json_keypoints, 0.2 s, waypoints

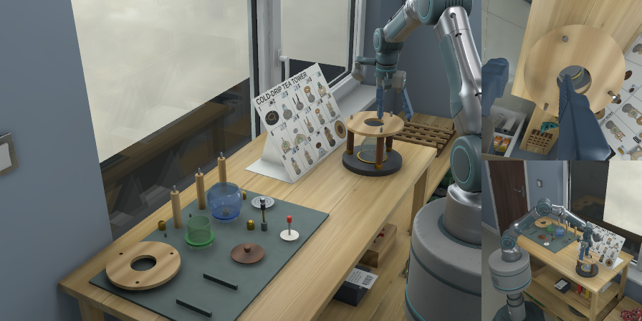R 456 -460 185, 1 -1 -100, 99 15 1, 76. Base. Camera -190 1222 946, 52 -72 -46, -82 -57 -4
{"arm": {"points": [455.3, -459.0, 305.4, 408.6, -467.4, 185.2, 503.6, -452.6, 185.7]}, "base": [0.0, 0.0, 0.000]}

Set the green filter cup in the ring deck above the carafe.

{"arm": {"points": [484.5, -377.8, 355.4, 435.6, -386.8, 235.3, 534.5, -371.2, 235.6]}, "base": [0.9, 0.8, 0.000]}
